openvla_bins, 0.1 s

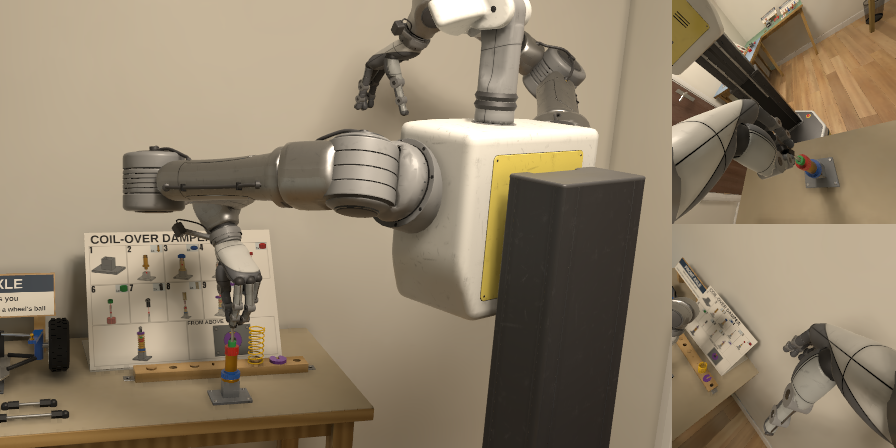R 94 -245 1869, -6 98 21, -65 -20 74, 104, tips 9 -10 133, 25 112 135, 7 113 135, -11 113 131. L -202 183 1765, -7 97 21, -63 -21 75, 6, tips 17 -40 134, 26 -64 136, 6 -60 135, -11 -46 60. Base. Camera 734, 6 -98 -21

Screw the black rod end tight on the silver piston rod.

128 128 128 128 128 128 255 128 128 128 128 128 128 128 128 128 128 128 128 128 128 128 131 89 119 41 127 131 128 128 125 128 128 124 128 128 128 130 128 128 128
